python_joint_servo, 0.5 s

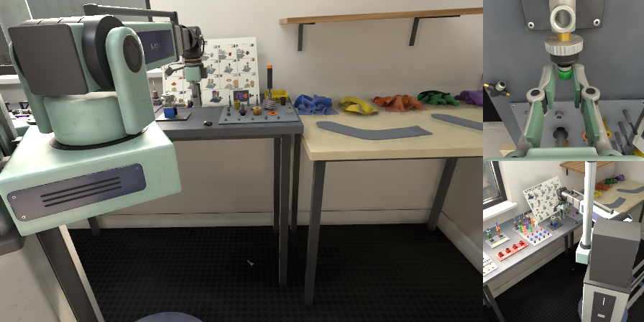R joints -55 90 58 58 0 -90 84, 381 472 906, 0 0 -100, 48 88 0, 19. Torso joints 639. Base. Camera 68 -543 1161, 39 81 -44, 89 -45 -5
arm.servo_j([-0.961, 1.579, 0.058, 0.058, -0.002, -1.578, 1.462])
arm.gripper.move(0.019)
torso.move(0.639)
base.move(0.000, 0.000, 0.000)

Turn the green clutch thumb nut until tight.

arm.servo_j([-0.960, 1.537, 0.058, 0.058, -0.002, -1.536, 1.462])
